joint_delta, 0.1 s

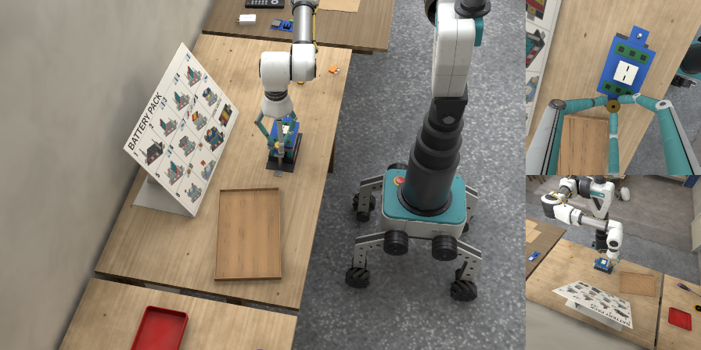R joints 106 -9 -96 89 101 -83 -71, 483 248 901, 0 0 -100, -97 23 0, 22, tips 0 -18 199, 15 7 199, -15 10 199. Torso joints 280. Base. Camera 269 1323 2176, 15 -60 -79, -98 -17 -6

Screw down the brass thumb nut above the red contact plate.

R524496480498525523890485t500502499i495500499m503496499 T499 B500500500
